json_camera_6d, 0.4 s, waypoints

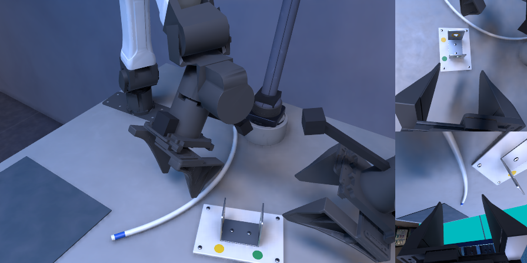R -28 81 591, -37 89 26, 66 44 -60, 75. L 140 88 489, -52 48 71, 41 -59 70, 75. Camera 490, 0 -79 -62
{"right": {"position": [-0.028, 0.081, 0.591], "rotation": [0.655, 0.050, 0.754, 0.661, 0.445, -0.604], "gripper": 0.075}, "left": {"position": [0.140, 0.088, 0.489], "rotation": [-0.751, -0.651, -0.114, 0.407, -0.591, 0.696], "gripper": 0.075}}

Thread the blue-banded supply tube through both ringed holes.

{"right": {"position": [-0.019, 0.093, 0.590], "rotation": [0.665, 0.046, 0.746, 0.640, 0.478, -0.601], "gripper": 0.075}, "left": {"position": [0.139, 0.089, 0.490], "rotation": [-0.747, -0.657, -0.104, 0.412, -0.581, 0.702], "gripper": 0.075}}
